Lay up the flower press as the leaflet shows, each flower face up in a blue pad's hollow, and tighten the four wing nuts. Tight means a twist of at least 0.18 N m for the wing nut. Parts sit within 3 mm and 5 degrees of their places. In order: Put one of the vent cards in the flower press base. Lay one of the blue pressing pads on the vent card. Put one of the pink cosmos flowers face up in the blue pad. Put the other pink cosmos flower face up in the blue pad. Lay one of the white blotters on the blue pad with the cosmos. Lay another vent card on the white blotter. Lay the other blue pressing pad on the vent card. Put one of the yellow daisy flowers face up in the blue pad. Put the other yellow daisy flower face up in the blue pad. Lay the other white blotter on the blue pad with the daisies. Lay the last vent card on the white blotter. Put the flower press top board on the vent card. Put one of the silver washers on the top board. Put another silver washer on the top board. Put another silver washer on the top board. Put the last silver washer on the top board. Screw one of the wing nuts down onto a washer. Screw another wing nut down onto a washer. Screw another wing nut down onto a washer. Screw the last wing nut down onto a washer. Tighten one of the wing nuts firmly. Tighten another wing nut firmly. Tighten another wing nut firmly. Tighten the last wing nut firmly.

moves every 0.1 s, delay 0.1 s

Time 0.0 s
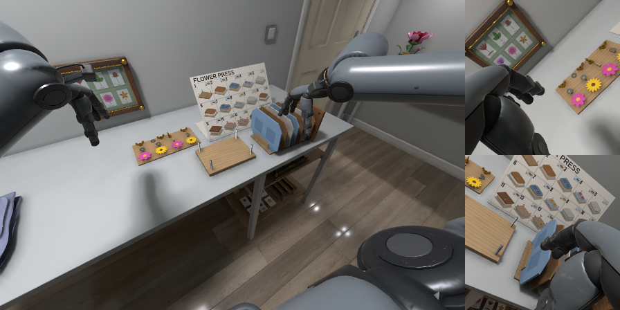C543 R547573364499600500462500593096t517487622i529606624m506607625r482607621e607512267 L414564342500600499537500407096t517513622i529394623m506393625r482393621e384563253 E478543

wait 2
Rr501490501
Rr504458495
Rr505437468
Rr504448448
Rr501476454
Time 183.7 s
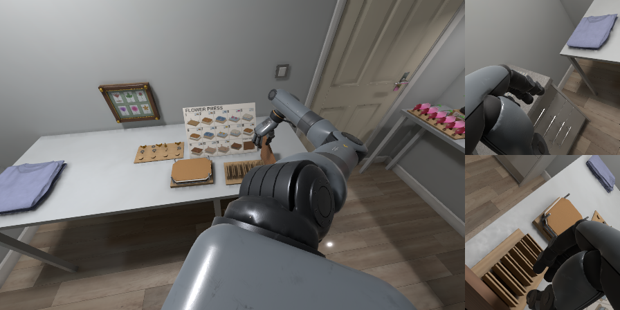C544 R539640411506599510403508476021t517529623i525566624m506566624r487540566e568577329 L381549229500600499594500465096t517513622i529394623m506393625r482393621e412544141 E430545

R522505509493510505500
R515503505496507503500
R508501502
hold
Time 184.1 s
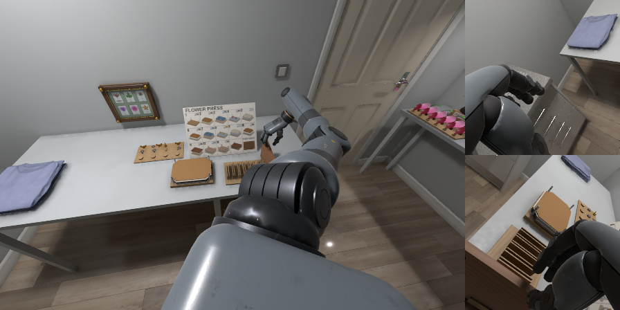C544 R547642414499600500401499489021t517529623i525566624m506566624r487540566e561577335 L381549229500600499594500465096t517513622i529394623m506393625r482393621e412544140 E430545

hold
hold
R499507499
R499513499
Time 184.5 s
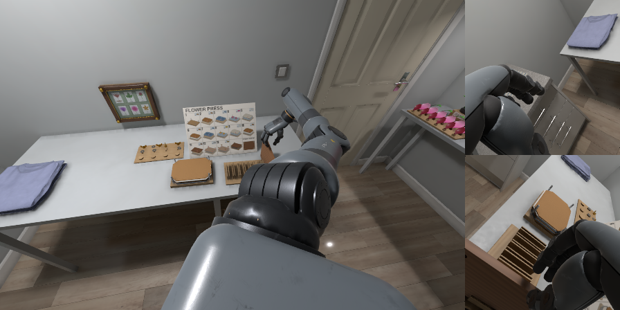C544 R548642414500600500401500489021t517529623i525566624m506566624r487540566e561577336 L381549229500600499594500465096t517513622i529394623m506393625r482393621e412544141 E430545

R499515499
R500513500
R500512500
R500510500
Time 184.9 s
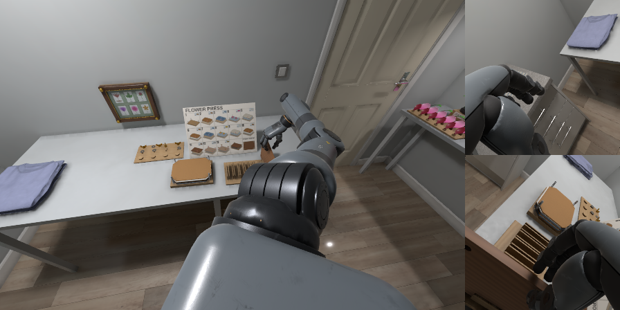C544 R547649414500600500401500489021t517529623i525566624m506566624r487540566e558579336 L381549229500600499594500465096t517513622i529394623m506393625r482393621e412544141 E430545

R500506499
hold
R500500500
Rt500501500i500498500m500498500
Rt500503500i500496500m500495500
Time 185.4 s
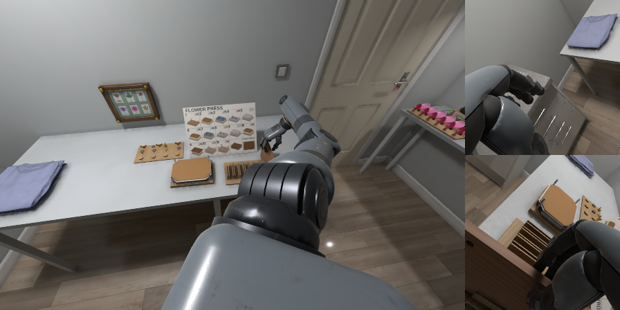C544 R547651414500600500401500489021t517529623i525566624m506566624r487540566e557580337 L381549229500600499594500465096t517513622i529394623m506393625r482393621e412544141 E430545

hold
Rt500503501i500496500m500495500
Rt499502501i500496500m500495500
Rt499503500i500496500m500495500
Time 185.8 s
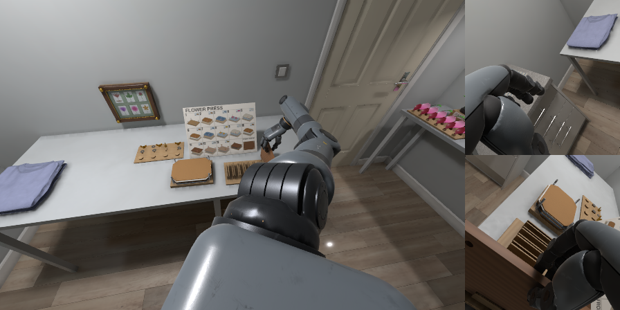C544 R547651414500600500401500489013t517532623i525561624m506560625r487540566e557580337 L381549229500600499594500465096t517513622i529394623m506393625r482393621e412544141 E430545

Rt500505500i500496500m500498500
Rt500501500i500495500m500501500
Rt500502499i500499500m500498499
Rt501512496i500495498m500493497r500500499
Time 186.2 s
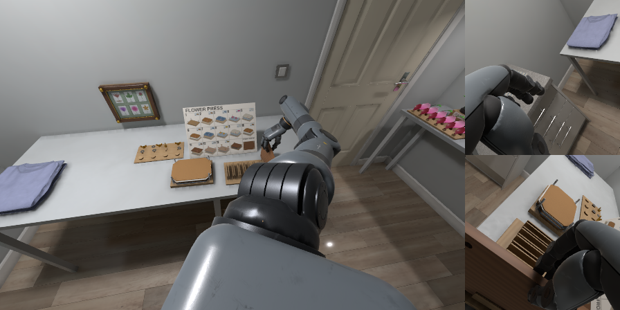C544 R547651414500600500401500489010t517532624i524558625m506559625r487540566e557580337 L381549229500600499594500465096t517513622i529394623m506393625r482393621e412544141 E430545

Rt503523492i499491496m500488495r500500497
Rt504529488i499487494m500486493
Rr500500497
Ri499487494m500486493r500500497
Rr500500497
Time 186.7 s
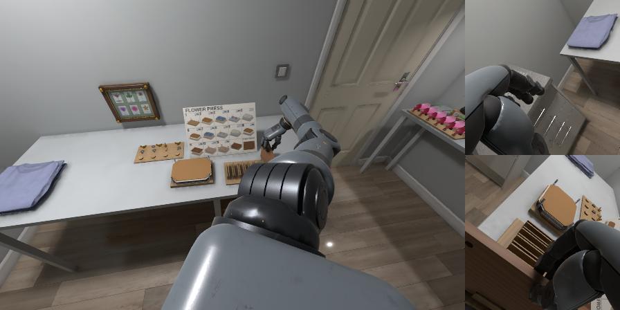C544 R547651414500600500401500488006t517535623i524557624m506557624r487540563e557580337 L381549229500600499594500465096t517513622i529394623m506393625r482393621e412544141 E430545

Rr500500497
hold
R500498500r500501497
R500491500
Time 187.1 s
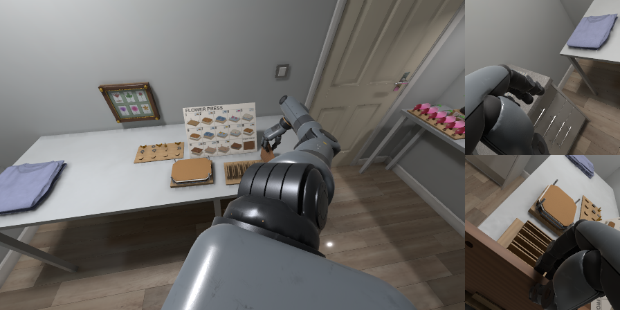C544 R547651414500600500401500488006t517535623i524557624m506557624r487540560e557580337 L381549229500600499594500465096t517513622i529394623m506393625r482393621e412544141 E430545

R500481500
R500471499r500501499
R499465498e516485493
R490467496504497497500e521487489
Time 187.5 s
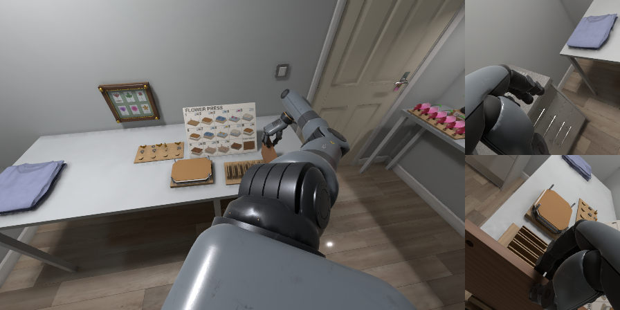C544 R547642413500600500401500489006t517535623i524558624m506557625r487542557e560578335 L381549229500600499594499465096t517513622i529394623m506393625r482393621e412544140 E430545

R479476494508493494500e523491482
R472488491510491492500e520495482
R470497490511491491500e515497485
R468501490512490491500e512497487
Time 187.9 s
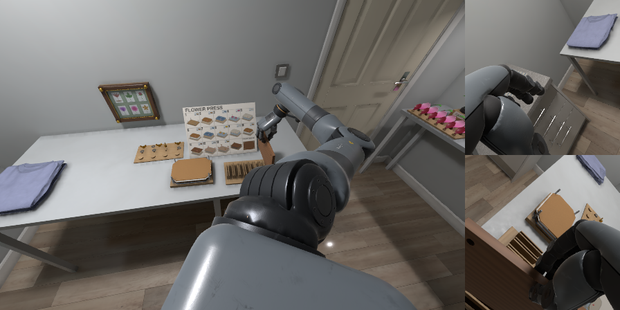C544 R538634411510599513403512479006t517535623i524558624m506557625r487542557e569573328 L381549229500600499594499465096t517513622i529394623m506393625r482393621e412544141 E430545

R469502489513490491500e510498489
R469501489512490491500e505506490
R469501489512490491500e502509493
R469501490513490491500
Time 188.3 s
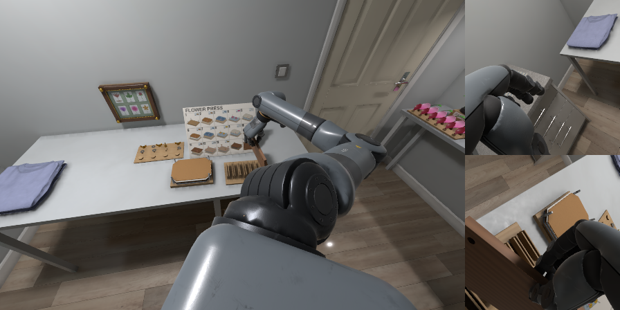C544 R525635407520592533410531469006t517535623i524558624m506557625r487542557e573574323 L381549229500600499594500465096t517513622i529394623m506393625r482393621e412544141 E430545

R470501490513490491500
R470501490512490491500e498500502
R470502489512490490500e494510502
R470502490512490490500e494509503
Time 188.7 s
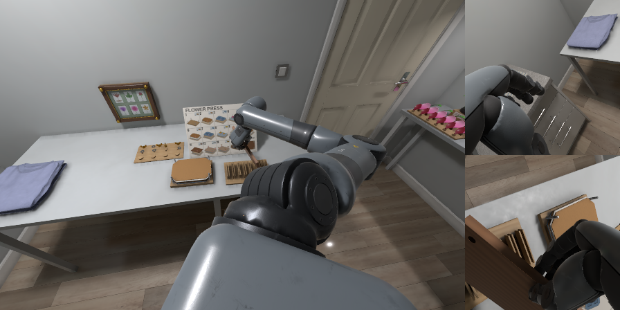C544 R512636404526581553421549464006t517535623i524558624m506557625r487542557e574574323 L381549229500600499594500465096t517513622i529394623m506393625r482393621e412544141 E430545

R470503490513490491500
R470504490513490491500
R470504490513490491500
R471505490512490490500
